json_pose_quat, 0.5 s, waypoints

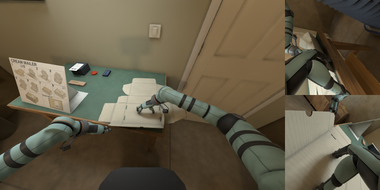R 479 -22 13, 1 3 -100, 4 100 3, 81, tips 13 -10 102, 18 88 105, 3 90 105. L 359 223 37, 46 12 -88, -2 99 12, 61, tips 13 11 103, 13 -89 104, 5 -37 62. Base. Head 0 40. Camera 146 0 553, 67 0 -74, 0 -100 0
{"right": {"position": [0.479, -0.022, 0.013], "rotation": [0.006, 0.019, 1.000, 0.016], "gripper": 0.081, "thumb": [0.013, -0.010, 0.102], "index": [0.018, 0.088, 0.105], "middle": [0.003, 0.090, 0.105]}, "left": {"position": [0.359, 0.223, 0.037], "rotation": [0.238, 0.004, 0.969, 0.061], "gripper": 0.061, "thumb": [0.013, 0.011, 0.103], "index": [0.013, -0.089, 0.104], "middle": [0.005, -0.037, 0.062]}, "base": [0.000, 0.000, 0.000], "head": [-0.001, 0.700]}

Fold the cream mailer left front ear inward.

{"right": {"position": [0.478, -0.022, 0.002], "rotation": [0.002, 0.021, 1.000, 0.008], "gripper": 0.071, "thumb": [0.016, -0.006, 0.103], "index": [0.018, 0.089, 0.105], "middle": [0.004, 0.087, 0.106]}, "left": {"position": [0.415, 0.218, 0.042], "rotation": [0.176, 0.007, 0.982, 0.064], "thumb": [0.014, 0.011, 0.103], "index": [0.014, -0.089, 0.104]}, "base": [0.000, 0.000, 0.001]}
